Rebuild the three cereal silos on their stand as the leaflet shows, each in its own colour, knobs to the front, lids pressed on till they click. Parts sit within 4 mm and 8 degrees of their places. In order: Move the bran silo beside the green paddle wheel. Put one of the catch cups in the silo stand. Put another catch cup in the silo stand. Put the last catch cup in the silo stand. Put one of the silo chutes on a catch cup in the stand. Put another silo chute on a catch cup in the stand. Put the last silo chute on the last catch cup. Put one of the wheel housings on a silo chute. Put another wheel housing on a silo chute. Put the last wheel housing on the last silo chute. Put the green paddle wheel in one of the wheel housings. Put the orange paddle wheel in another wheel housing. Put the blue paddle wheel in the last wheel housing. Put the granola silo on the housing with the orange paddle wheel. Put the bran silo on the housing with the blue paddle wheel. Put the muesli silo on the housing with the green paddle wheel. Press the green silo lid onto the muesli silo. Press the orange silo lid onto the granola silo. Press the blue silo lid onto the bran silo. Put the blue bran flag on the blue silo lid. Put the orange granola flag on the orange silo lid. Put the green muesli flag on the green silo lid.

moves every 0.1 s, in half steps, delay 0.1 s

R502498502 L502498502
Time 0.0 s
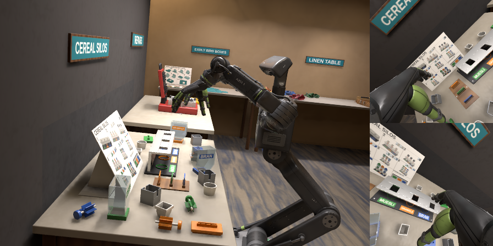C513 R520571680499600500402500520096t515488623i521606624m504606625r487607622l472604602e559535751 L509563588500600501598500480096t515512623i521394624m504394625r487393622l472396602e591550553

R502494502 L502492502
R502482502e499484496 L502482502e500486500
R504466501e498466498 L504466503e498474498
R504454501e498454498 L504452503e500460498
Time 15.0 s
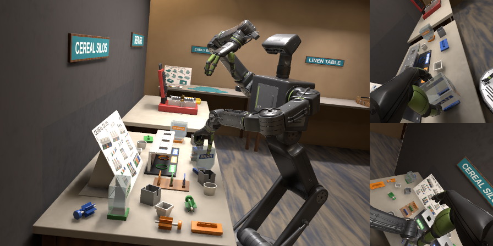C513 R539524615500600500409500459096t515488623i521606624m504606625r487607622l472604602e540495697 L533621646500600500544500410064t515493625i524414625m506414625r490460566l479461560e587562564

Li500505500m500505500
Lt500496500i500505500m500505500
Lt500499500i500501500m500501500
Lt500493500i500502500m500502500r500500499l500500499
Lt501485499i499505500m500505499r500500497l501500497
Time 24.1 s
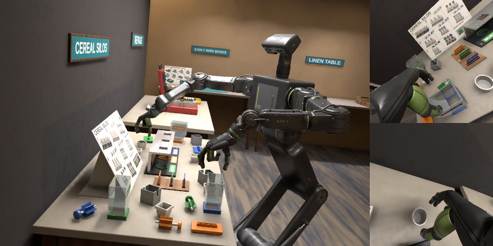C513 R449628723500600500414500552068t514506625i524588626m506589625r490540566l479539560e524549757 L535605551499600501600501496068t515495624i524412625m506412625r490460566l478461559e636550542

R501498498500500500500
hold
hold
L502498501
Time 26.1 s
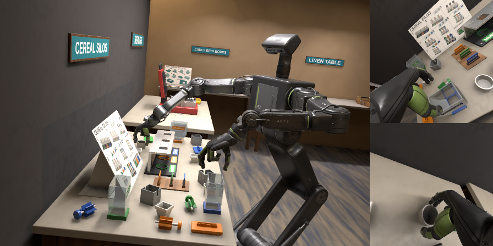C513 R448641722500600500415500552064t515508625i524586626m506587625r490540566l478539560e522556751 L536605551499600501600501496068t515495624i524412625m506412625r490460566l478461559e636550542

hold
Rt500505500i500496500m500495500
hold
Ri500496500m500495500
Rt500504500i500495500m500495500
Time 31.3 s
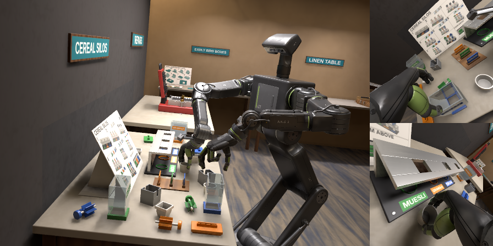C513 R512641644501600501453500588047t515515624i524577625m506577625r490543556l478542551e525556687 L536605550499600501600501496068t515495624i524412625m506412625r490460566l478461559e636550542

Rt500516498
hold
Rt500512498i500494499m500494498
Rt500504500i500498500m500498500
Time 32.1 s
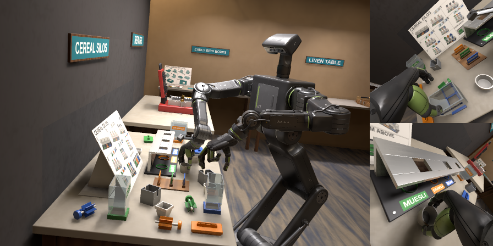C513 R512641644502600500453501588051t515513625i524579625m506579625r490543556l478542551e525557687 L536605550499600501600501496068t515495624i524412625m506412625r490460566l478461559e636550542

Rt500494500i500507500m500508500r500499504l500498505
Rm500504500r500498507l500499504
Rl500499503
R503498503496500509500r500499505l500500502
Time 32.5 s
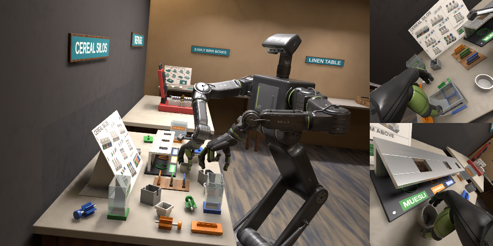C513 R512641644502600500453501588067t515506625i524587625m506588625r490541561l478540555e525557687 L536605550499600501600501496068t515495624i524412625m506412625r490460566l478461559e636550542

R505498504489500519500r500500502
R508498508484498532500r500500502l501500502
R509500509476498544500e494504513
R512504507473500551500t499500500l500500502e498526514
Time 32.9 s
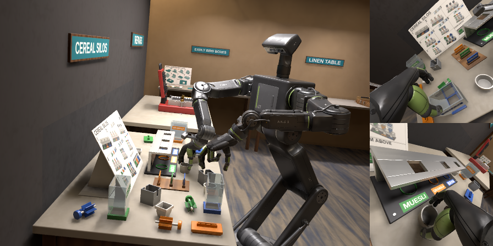C513 R512641644488599493453500588067t516505624i524587625m506588625r490540565l478540557e524555689 L536605550499600501600501496068t515495624i524412625m506412625r490460566l478461559e636550542

R512504507471500555500e505528498
R510504507469500556500e513530486
R508506506469500554500l501499501e518536479
R508506506472500553500
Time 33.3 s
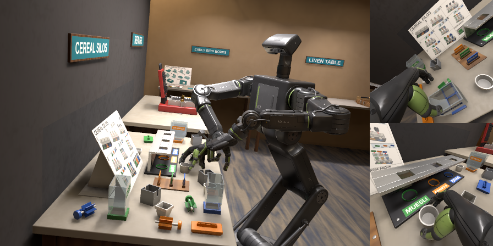C513 R513642644451583473452500588067t515505624i524587625m506588625r490540566l478540559e524561689 L536605551499600501600501496068t515495624i524412625m506412625r490460566l478461559e636550542

R507506503474500550500e525556483
R505504502479500539500e521556498
R504502506487500525500
R502500505493500512500
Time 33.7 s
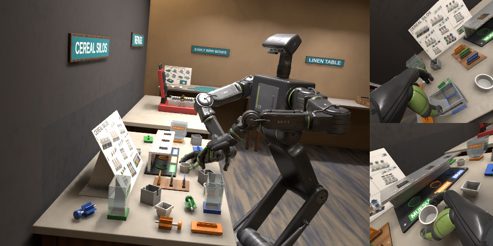C513 R513642644426554460452500588067t515505624i524587625m506588625r490540566l479539560e529571686 L536605550499600501600501496068t515495624i524412625m506412625r490460566l478461559e636550542

hold
R502498501
hold
Rt500505500i500495500m500495500
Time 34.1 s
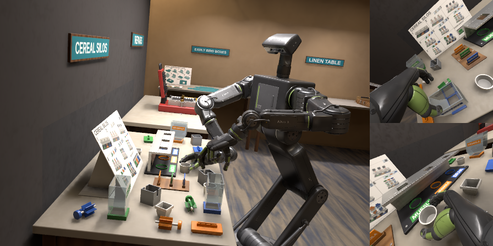C513 R513642644424549458452500588067t515505624i524587625m506588625r490540566l479539560e530573686 L536605550499600501600501496068t515495624i524412625m506412625r490460566l478461559e636550542

hold
Ri500495500m500495500
Rt500504500i500495500m500495500
Rt500504500i500495500m500495500
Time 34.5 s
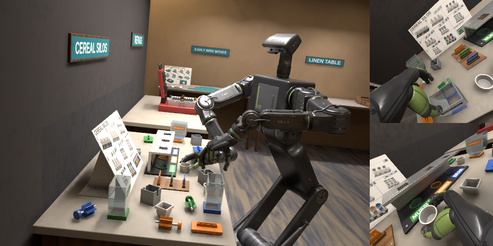C513 R513642644424549458452500588058t515510624i524583625m506583625r490540566l479539560e530573686 L536605550499600501600501496068t515495624i524412625m506412625r490460566l478461559e636550542

Rt500504500i500495500m500495500
Rt500504500i500495500m500495500
Rt500499500i499500500m500495500
Rt500503500i499499500m500499500
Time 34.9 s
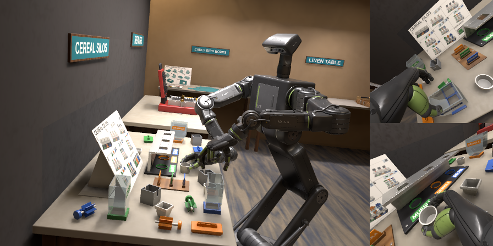C513 R513642644424549458452500588050t515512625i524578626m506577625r490540566l479539560e530573686 L536605550499600501600501496068t515495624i524412625m506412625r490460566l478461559e636550542

Rt501510499i499496499m500498499r500500498l500501498
Rt501517498i500493499m500495498r500500497l500500497
Rt501517498i500492499m500493498
R501496503t501517498i500490499m500492498r500500497l501500497
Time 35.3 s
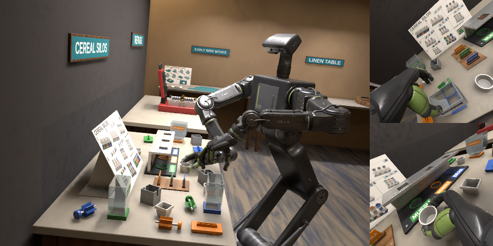C513 R513642644424549458452500588048t515514624i524577625m507576625r490540564l479539557e530573686 L536605550499600501600501496068t515495624i524412625m506412625r490460566l478461559e636550542

R501490503r500500497
R503482503m499492498r500500497l501501498
R517470512r500500497l500500498
R537464521e495484496
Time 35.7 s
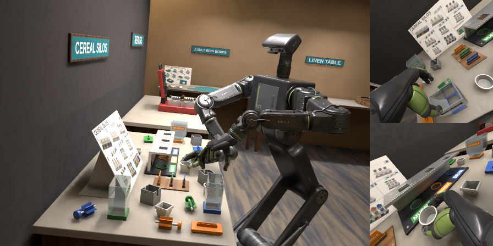C513 R514640645424549458452500588048t515514624i524576625m506576625r491540560l479540555e529572686 L536605550499600501600501496068t515495624i524412625m506412625r490460566l478461559e636550542

R566466534i499491499r499501497l500500498e510460457
R585472546499504502500e530444422
R572476545501514503500e538452423
R546484535501528503500r500501499l500501499e532476448
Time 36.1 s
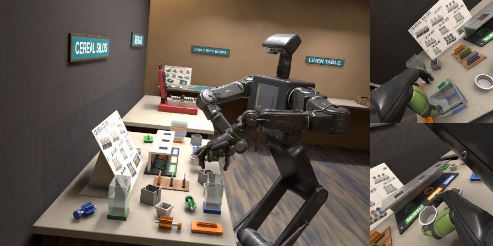C513 R528633653423549459453500588048t515514624i524577626m506576625r490541558l479540552e531564678 L536605550499600501600501496068t515495624i524412625m506412625r490460566l478461559e636550542

R495490511499540502500e508492486
R447496487500544500500e489502515
R408502470500540500500r500501499l500501499e482518531
R391504460500532500500e486530531
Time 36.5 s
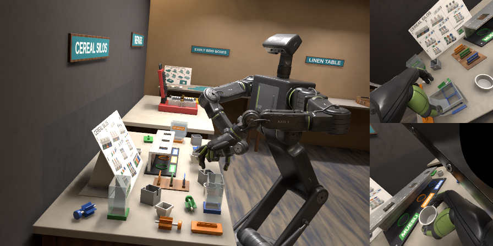C513 R524632654414548483480500598048t515514624i524576626m506576625r490541557l478541552e534561674 L536605550499600501600501496068t515495624i524412625m506412625r490460566l478461559e635550542

R390508458500522500500e497540523
R403514462500516500500e509546510
R431514474499510502500e514542502
R457510483497504501500e513530499
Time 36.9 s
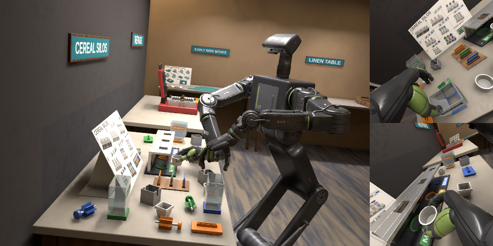C513 R501634646412548499498499600048t515514624i524576626m506576625r490542556l478541551e533569679 L536605550499600501600501496068t515495624i524412625m506412625r490460566l478461559e636550542

R482506492e509516495
R496502498500498500500e505506498
hold
hold
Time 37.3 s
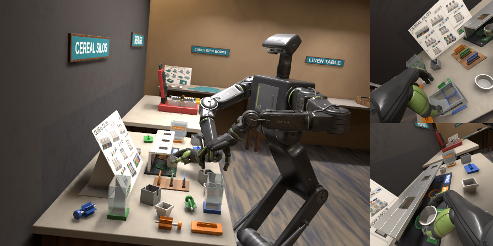C513 R497636644412548499499500600048t515514624i524576626m506576625r490542556l478541551e535574679 L536605550499600501600501496068t515495624i524412625m506412625r490460566l478461559e636550542

hold
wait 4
R492500503
R481500504e499508506
R469500506e498514514
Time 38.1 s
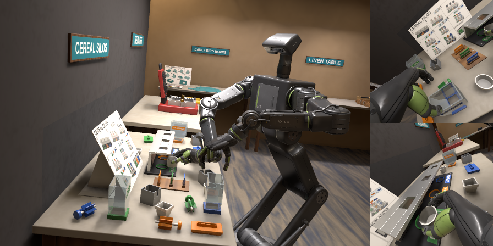C513 R496636644412548499498500600048t515514624i524576626m506576625r490542556l478541551e535574679 L536605550499600501600501496068t515495624i524412625m506412625r490460566l478461559e636550542

R460500506497500501500e499516513
R457500507e500514511
R463500505e502514510
R479506504e507518505
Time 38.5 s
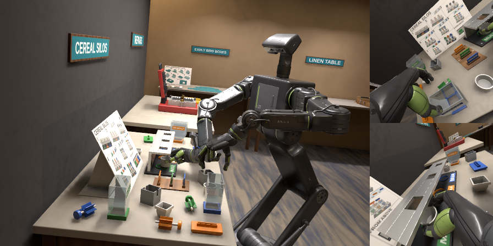C513 R488636645412548499499500600048t515514624i524576626m506576625r490542556l478541551e534577682 L536605550499600501600501496068t515495624i524412625m506412625r490460566l478461559e636550542

R492510503e509518500
R498510504t502517497i498491498r499501500e509516500
R501508503e509514500
hold
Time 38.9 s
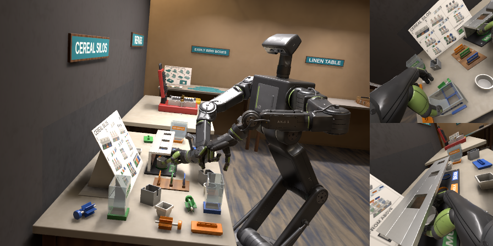C513 R485639645412548498499500600047t515514624i523576626m506576625r490542556l478541551e535580683 L536605550499600501600501496068t515495624i524412625m506412625r490460566l478461559e636550542

hold
hold
Rt501509499i500495499m500496499
Rt500499500i500499500m500499500
Rt500498500i500502500m500502500
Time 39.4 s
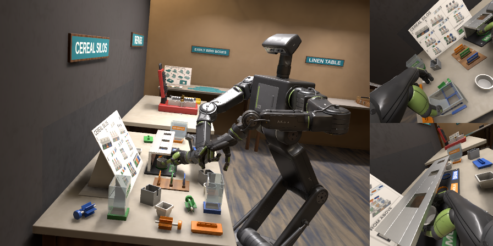C513 R485639645412548498498500600048t515513624i523577625m506576625r489543556l478541551e536581683 L536605550499600501600501496068t515495624i524412625m506412625r490460566l478461559e636550542

Rt500497500i500504500m500504500
Rt500492500i500511500m500512500r500499502l500499501
Rt500493500r500499504l501497503
Rt500496500l501498505
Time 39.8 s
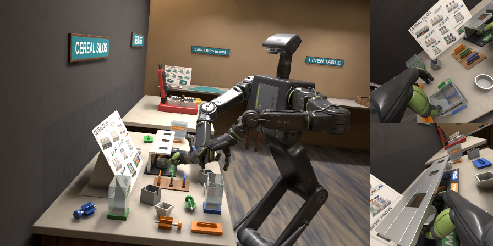C513 R485639645412548498498500600063t515507624i523585625m506584625r490542557l478541551e536581683 L536605550499600501600501496068t515495624i524412625m506412625r490460566l478461559e636550542

Ri501502500r500499506
R505498502
R516494503r500499504l500500502
R533490504e500510511
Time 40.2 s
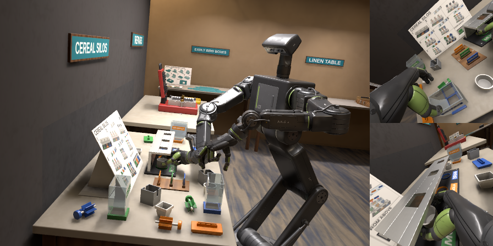C513 R485639645412548498498500600069t515505624i524588625m506588625r490541564l478539556e536581683 L536605550499600501600501496068t515495624i524412625m506412625r490460566l478461559e636550542

R551482503r500500502l500500502e497508512
R565476507l501500502e486466492
R569468517e479420469
R566464543500504500500l501500501e476408474
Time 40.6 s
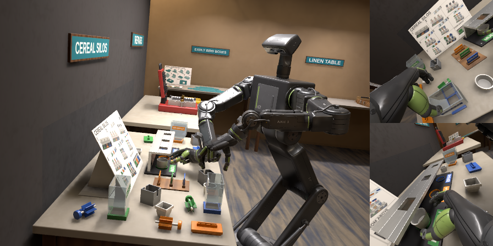C513 R497635646412548498498501600069t515505624i524588625m506588625r490541566l479539559e534579684 L536605551499600501600501496068t515495624i524412625m506412625r490460566l478461559e636550542

R558464576500508500500l500500501e473418497
R551470603500510500500e470434519
R542474623500512500500e466446537
R533482633500512500500e466464553
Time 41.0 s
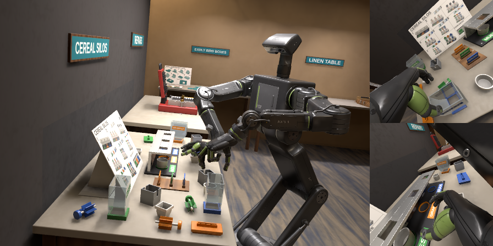C513 R510629663412548501502501600069t515505624i524588625m506588625r490541566l478539560e528561684 L536605550499600501600501496068t515495624i524412625m506412625r490460566l478461559e636549542

R523490635503512499500
R514496635503514499500
R505502638500514500500
R497508636500514500500
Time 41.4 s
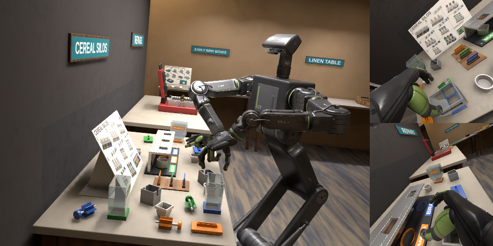C513 R514627692413548509510500599069t515505624i524588625m506588625r490541566l478539560e520556698 L536605551499600501600501496068t515495624i524412625m506412625r490460566l478461559e636550542

R490510636500512500500
R481512632500512500500e490496612
R469512629500514500500e500502638
R457516623501514498500e515506644
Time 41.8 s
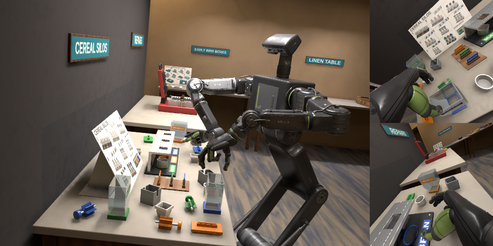C513 R510630721414548516519501598069t515505624i524588625m506588625r490541566l478539560e516555720 L536605550499600501600501496068t515495624i524412625m506412625r490460566l478461559e636550542

R446518612501512498500e525502627
R447518590500510500500e525500592
R460516561500506500500e520502559
R476510533
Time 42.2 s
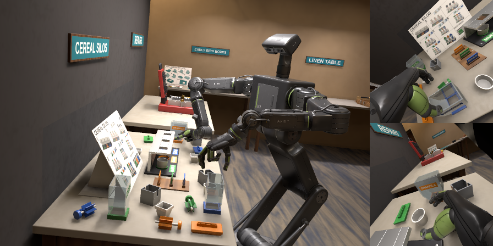C513 R499634743416548524527500596069t515505624i524588625m506588625r490541566l478539560e521555747 L536605551499600501600501496068t515495624i524412625m506412625r490460566l478461559e636550542

R490502513500502500500
hold
hold
hold
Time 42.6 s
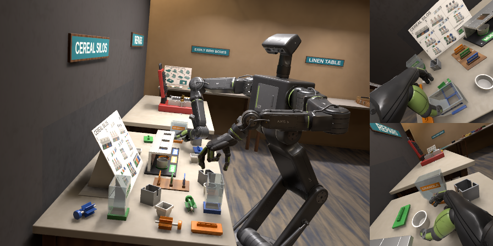C513 R497635746416549525528500596069t515505624i524588625m506588625r490541566l478539560e522555751 L536605551499600501600501496068t515495624i524412625m506412625r490460566l478461559e636550542

hold
hold
R503498499
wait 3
R490506502t500504500i500498500m500499500e504510506
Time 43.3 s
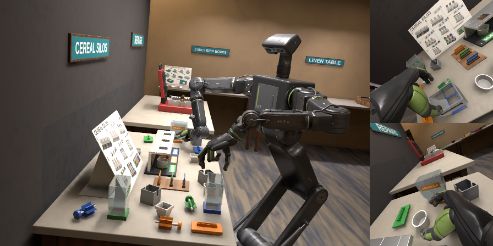C513 R497635746416549525528500596069t515505624i524588625m506588625r490541566l478539560e522556751 L536605551499600501600501496068t515495624i524412625m506412625r490460566l478461559e636550542

R478512506t500508500i500496500m500497500r500500498l501500499e508516512
R469518510t500503500i500498500m500498500r500499500l501500500e507516510
R464522512t500498500i500501500m500500501e505516504
R465522511i500501500m500501500r500500501e508522508
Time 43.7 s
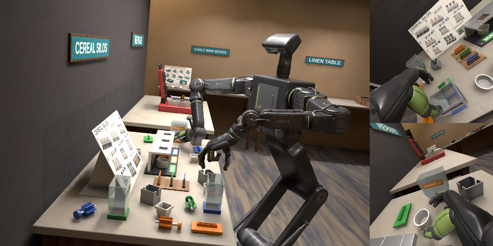C513 R493638747416549525528500596061t515510624i524585625m506586625r490540565l479539559e523558753 L536605551499600501600501496068t515495624i524412625m506412625r490460566l478461559e636550542

R470518509t500498500
R481512509
R489506506
R495502502
